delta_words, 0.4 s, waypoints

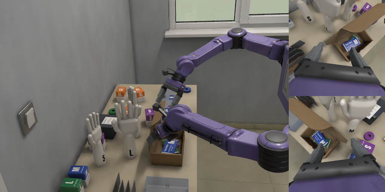R 56 717 1248, -51 76 -40, -63 -1 77, 86. L 15 716 981, -34 77 54, 84 -1 55, 85. Base. Camera 896, -3 47 88, 100 6 0

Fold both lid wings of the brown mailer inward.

R left 23 down 36 near 19 cw 1 L left 20 down 36 away 24 cw 1 B500500500
